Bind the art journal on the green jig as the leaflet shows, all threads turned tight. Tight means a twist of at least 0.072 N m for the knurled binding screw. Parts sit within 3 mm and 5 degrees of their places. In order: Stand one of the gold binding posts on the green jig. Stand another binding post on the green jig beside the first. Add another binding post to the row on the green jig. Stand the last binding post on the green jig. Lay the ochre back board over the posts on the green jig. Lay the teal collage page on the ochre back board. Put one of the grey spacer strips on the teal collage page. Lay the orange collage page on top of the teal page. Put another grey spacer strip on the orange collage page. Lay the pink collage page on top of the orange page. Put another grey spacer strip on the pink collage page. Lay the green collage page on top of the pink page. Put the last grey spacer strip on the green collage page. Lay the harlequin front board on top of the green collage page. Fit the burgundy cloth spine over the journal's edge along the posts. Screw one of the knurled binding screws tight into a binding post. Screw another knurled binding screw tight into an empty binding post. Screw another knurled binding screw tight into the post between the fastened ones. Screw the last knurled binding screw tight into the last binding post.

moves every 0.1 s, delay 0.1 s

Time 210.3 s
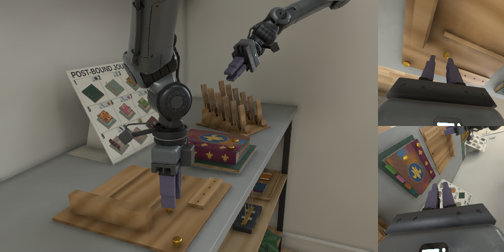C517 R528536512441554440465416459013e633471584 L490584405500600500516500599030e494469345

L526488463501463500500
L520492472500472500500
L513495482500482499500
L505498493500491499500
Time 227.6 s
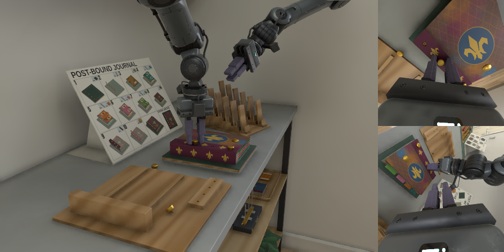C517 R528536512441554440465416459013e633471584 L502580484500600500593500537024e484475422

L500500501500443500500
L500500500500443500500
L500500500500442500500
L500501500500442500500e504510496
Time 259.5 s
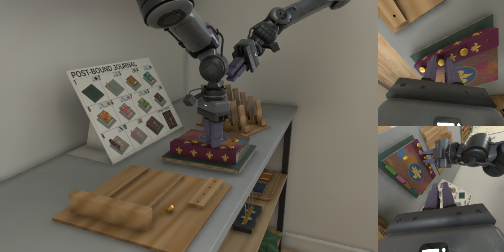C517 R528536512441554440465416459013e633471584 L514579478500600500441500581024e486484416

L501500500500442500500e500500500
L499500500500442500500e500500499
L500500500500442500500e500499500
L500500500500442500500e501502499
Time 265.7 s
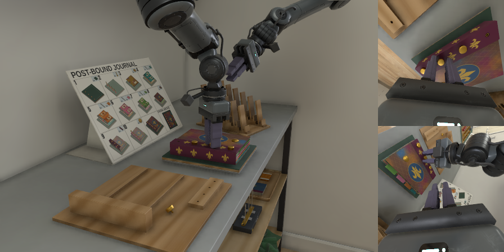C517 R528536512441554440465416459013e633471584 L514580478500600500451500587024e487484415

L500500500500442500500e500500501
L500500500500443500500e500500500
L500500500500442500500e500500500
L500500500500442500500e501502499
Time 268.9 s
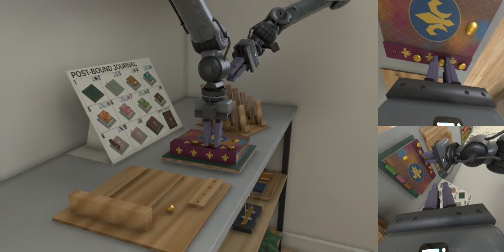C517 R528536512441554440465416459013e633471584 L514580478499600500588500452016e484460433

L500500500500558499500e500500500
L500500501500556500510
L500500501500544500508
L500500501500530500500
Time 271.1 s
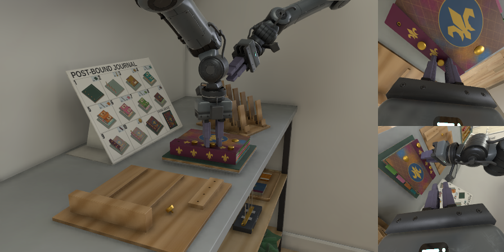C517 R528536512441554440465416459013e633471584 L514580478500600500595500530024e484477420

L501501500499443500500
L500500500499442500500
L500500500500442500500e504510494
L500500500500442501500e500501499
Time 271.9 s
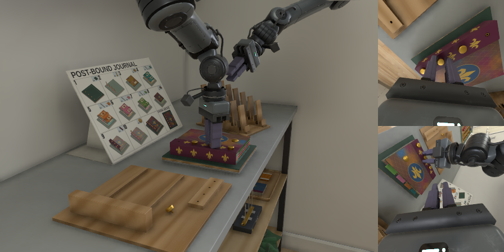C517 R528536512441554440465416459013e633471584 L514580478500600500451500587024e487485415

L500500500500442500500e500500500
L500500500500442500500e501501500
L500500500500442500500e500499501
L500500500500442500500e500501499
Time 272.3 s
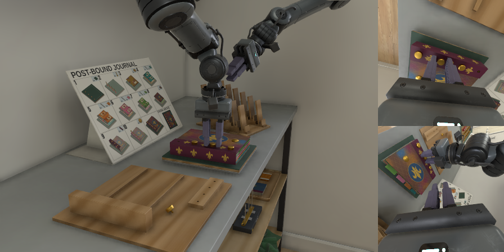C517 R528536512441554440465416459013e633471584 L514580478500600500401500516024e487485415

L500500501500442500500e500500500
L500500500500444500486e501503498
L500500500500455500500
L501501499500472500500
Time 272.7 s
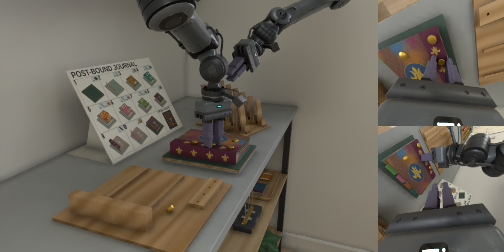C517 R528536512441554440465416459013e633471584 L514580478500600500425500434024e487486415

L500500500500498500500
L500500501500523500500
L500500501500542500500e494487507
L500500500500553500500
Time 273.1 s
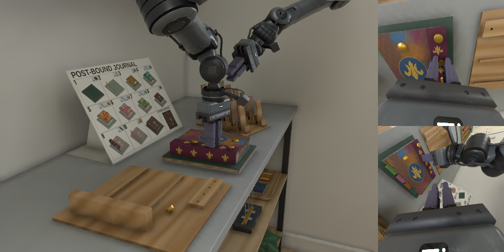C517 R528536512441554440465416459013e633471584 L514580478500600500430500429016e488487415

L500500500500557500500
L500500501500558500500e495482510
L500500501500558500500
L500500501500558500500
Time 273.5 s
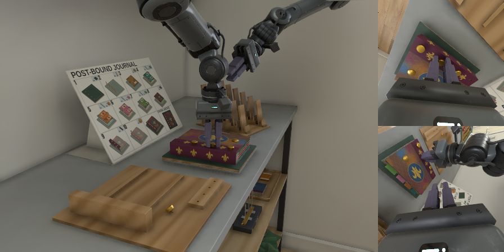C517 R528536512441554440465416459013e633471584 L514580478500600500400500506016e485479419

L500500501500558500500e496481512
L500500500500558500500
L500500500500558500500
L500500501500558500500e499479514
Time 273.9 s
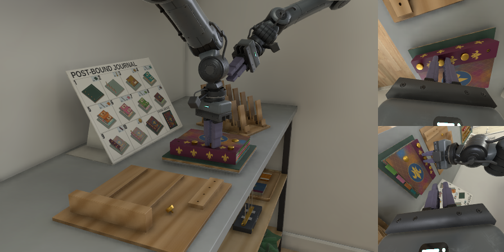C517 R528536512441554440465416459013e633471584 L514580478500600500443500582016e483471424

L500500501500558500500
L500499501500558500500
L501499500501557500500
L500500500501557500500e502486510
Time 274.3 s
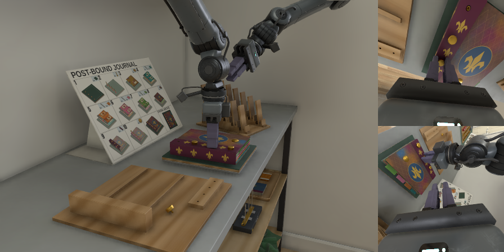C517 R528536512441554440465416459013e633471584 L514580478500600499528501596016e484463431

L500500501500558499500e501495504
L500500501500558500500e499503497
L501500500500558500500e500500500
L500499500500558500500e500498501
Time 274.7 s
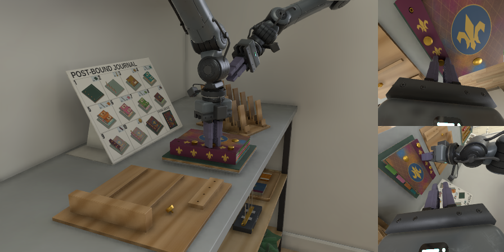C517 R528536512441554440465416459013e633471584 L514580478500600500592500539016e484460433

L500500500500558500500e499501498
L500500500500558500500e499500498
L500500500500558500500e500497501
L500500500500558499500e500498501
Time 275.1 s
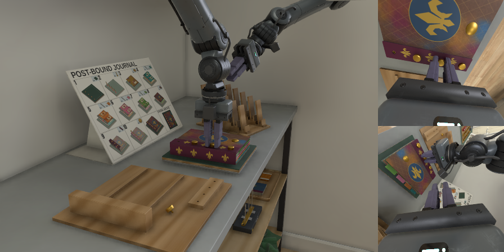C517 R528536512441554440465416459013e633471584 L514580478499600500588501452016e484460433

L500500500500558500500e500500500
L500499501500556500510e502496505
L500499501500545500508
L500500501500530500500
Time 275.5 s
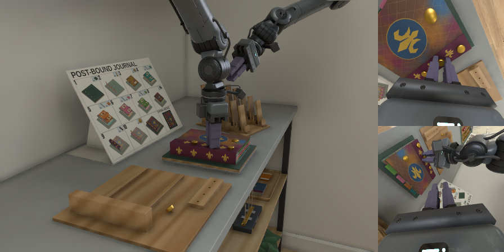C517 R528536512441554440465416459013e633471584 L514580478500600500511500401016e485457435

L500500501500515500500
L500500500500505500500
hold
hold
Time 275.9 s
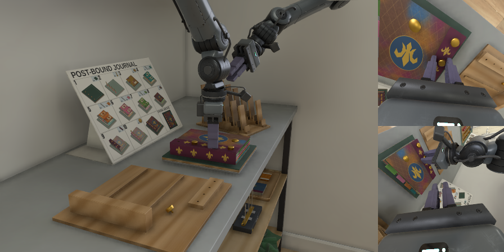C517 R528536512441554440465416459013e633471584 L515580478500600500490500401024e485456437

hold
hold
L500500500500486500500
L500500500500470500500e495517485
L500500500500457500500e494526478
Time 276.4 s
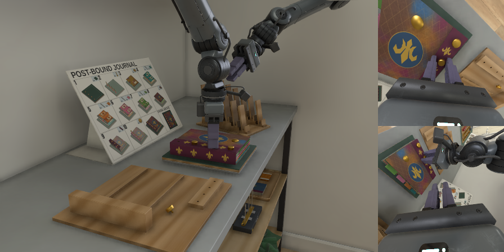C517 R528536512441554440465416459013e633471584 L514580478500600500505500400024e485457436

L500500499500447500500
L500500500500443500500
L500500500500442500500
L500500500500442500500
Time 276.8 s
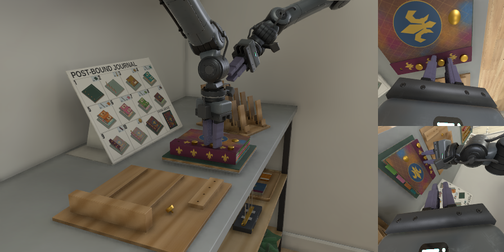C517 R528536512441554440465416459013e633471584 L514580478500600500576500435024e483467427

L500500500500442500500
L500501500500442501500
L500501500500442501500e503513493
L501500500500442500500
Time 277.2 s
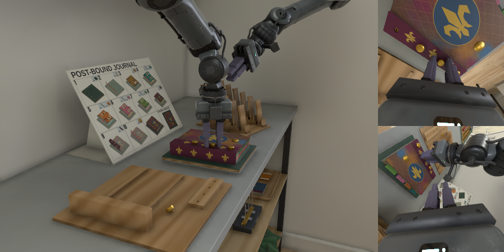C517 R528536512441554440465416459013e633471584 L514580478500600500598500519024e484476421

L500499501500442500500
L500500500500443500500
L500501500500442500500
L500501500500442500500e504511494
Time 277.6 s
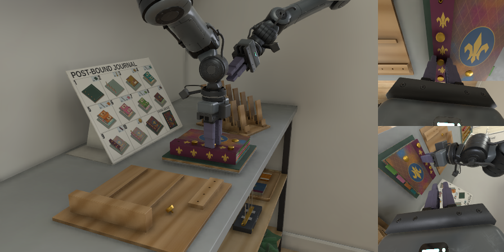C517 R528536512441554440465416459013e633471584 L514580478500600500547500588024e486482417

L500500500500442500500e501501500
L500500500500442500500e500500500
L500500500500442500500e500499501
L501500499500442500500e501502500
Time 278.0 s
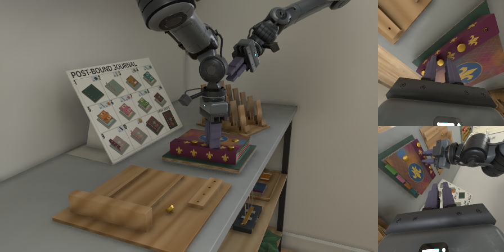C517 R528536512441554440465416459013e633471584 L514580478500600500450500587024e487485415

L500499500500442500500e500500500
L500500500500442500500e500500501
L500500501500442500500e501501500
L500500500500442500500e500500501
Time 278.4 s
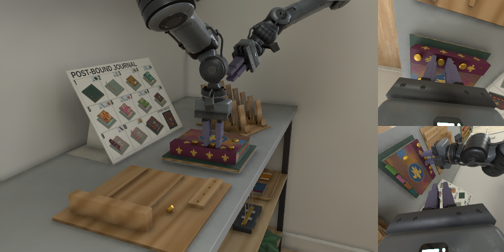C517 R528536512441554440465416459013e633471584 L514580478500600500403500526024e487485415

L500500499500442500500e500501499
L500500500500442500500e500500500
L500500500500444499476e501503498
L500500500500456500500
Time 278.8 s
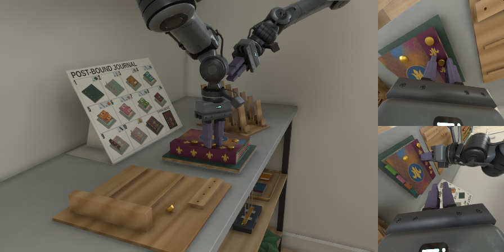C517 R528536512441554440465416459013e633471584 L514580478500600500419500441024e487486415

L500501499500472500500
L500500501500498500500
L500500500500523500500
L500499501500541500500e495488506
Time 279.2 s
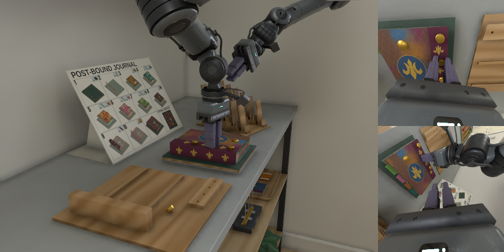C517 R528536512441554440465416459013e633471584 L514580478500600500435500424016e488488414

L500499500500550500500
L500500501500553500500e494483509
L500499501500554500500
L500499501500554500500
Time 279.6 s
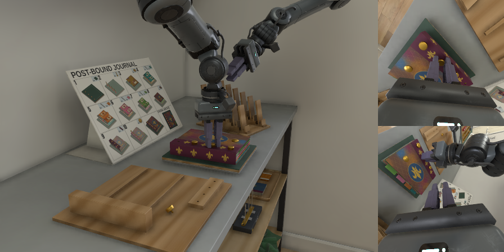C517 R528536512441554440465416459013e633471584 L514580478500600500401500490016e486482417

L500499500500554500500e495483510
L500499500500554500500
L500499500500554500500
L500499501500554500500e498481513
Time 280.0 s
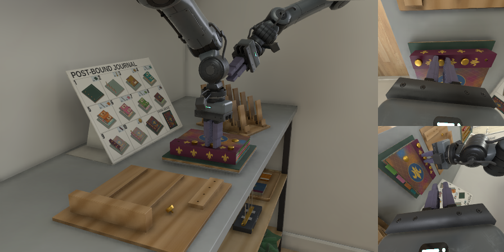C517 R528536512441554440465416459013e633471584 L514580478500600500426500567016e484475422

L500499501500554500500
L500499501500554500500
L500499500500554500500e501480515
L500499500501554500500
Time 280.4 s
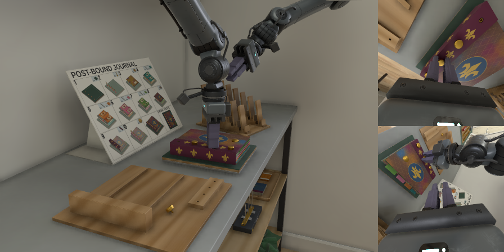C517 R528536512441554440465416459013e633471584 L514580478500600499500501600016e483467427

L500499500500554500500e500491505
L500499500500554500500e500501499
L500499501500554500500e499502497
L500499501500554500500e500498501
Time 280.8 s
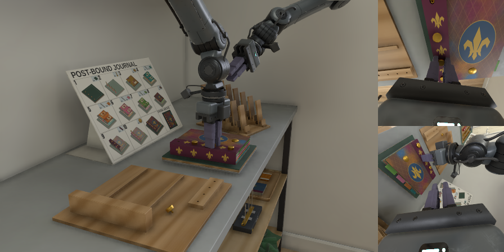C517 R528536512441554440465416459013e633471584 L514580478500600500574500567016e484463431

L501499501500554500500e500498501
L501499501500554500500e500500500
L501499501500554500500e500499501
L501499501500554500500e500499501
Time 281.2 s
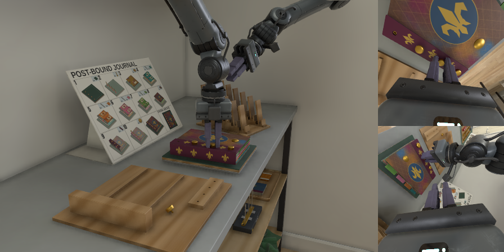C517 R528536512441554440465416459013e633471584 L514580478500600500600500491016e484463430

L501499501500555500500e500499500
L500499500500555500500e500497501
L499500499500553500500e500498501
L499500500500543500500
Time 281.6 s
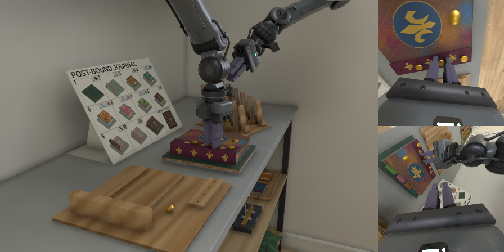C517 R528536512441554440465416459013e633471584 L515580478500600500561500421017e484462431

L499500500500531500500
L500500501500521500500
L499500501500515500500
L499500501500508500500
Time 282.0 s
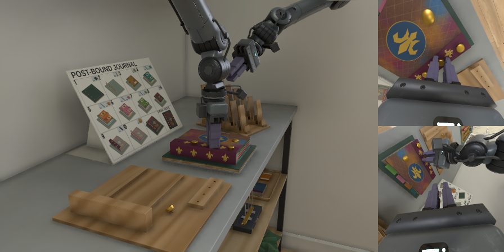C517 R528536512441554440465416459013e633471584 L515580478500600500522500402016e484460433

hold
hold
L499500501500500500515
hold
hold
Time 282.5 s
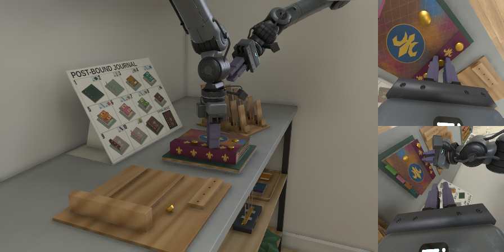C517 R528536512441554440465416459013e633471584 L515580478500600500517500401016e484459434

L500500500
hold
hold
L500498500
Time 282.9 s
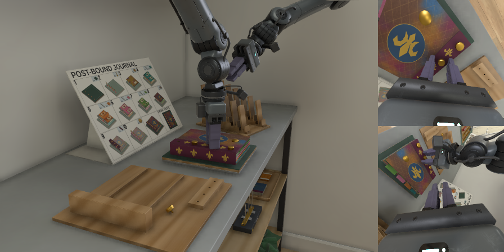C517 R528536512441554440465416459013e633471584 L514580478500600500517500401031e484459434

L500494499
L498488496499495499500
L494482489498487497500
L489480480496478495500
